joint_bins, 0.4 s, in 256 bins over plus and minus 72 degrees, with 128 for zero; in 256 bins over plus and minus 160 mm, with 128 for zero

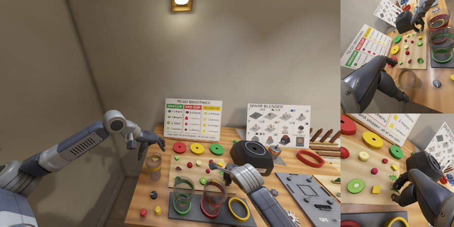R joints 61 37 -77 115 12 -92 47, 470 -239 47, 0 0 -100, 94 -34 0, 17, tips 15 29 124, 23 60 125, 6 62 125, -10 41 63, -21 39 57. L joints 51 82 -73 101 90 -71 -7, 483 129 187, 0 0 -100, -57 82 0, 96, tips 15 12 123, 24 -104 125, 6 -106 125, -10 -40 66, -22 -39 59. Torso joints 608. Base. Camera 124 9 614, 86 8 -50, 9 -100 0

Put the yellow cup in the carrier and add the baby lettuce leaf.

147 138 136 133 159 135 96 38 128 129 128 128 128 128 128 128 128 128 128 128 128 128 128 128 128 128 128 128 128 128 255 128 128 128 128 128 128 128 128 128 128 128 128 128 128 128 128 128 128 128
